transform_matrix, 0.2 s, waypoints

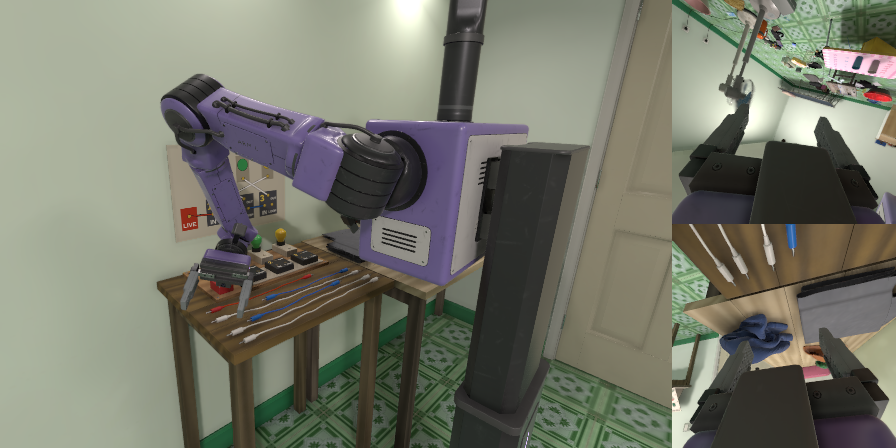R 421 -265 139, -8 -57 -82, 99 -13 0, 94. L 342 333 143, -60 69 -41, -69 -70 -19, 94. Base. Camera -231 648 498, 62 -73 -29, -75 -66 3
right matrix: 0.107 0.991 -0.076 0.421 0.813 -0.132 -0.567 -0.265 -0.572 -0.001 -0.820 0.139; gripper: 0.094
left matrix: 0.418 -0.686 -0.596 0.342 -0.171 -0.704 0.690 0.333 -0.892 -0.186 -0.412 0.143; gripper: 0.094
base: 0.000 0.000 0.000

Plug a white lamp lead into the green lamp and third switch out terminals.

right matrix: 0.109 0.991 -0.078 0.421 0.812 -0.134 -0.567 -0.265 -0.573 -0.002 -0.820 0.139
left matrix: 0.204 -0.906 -0.372 0.380 -0.577 -0.418 0.702 0.291 -0.791 0.071 -0.608 0.115
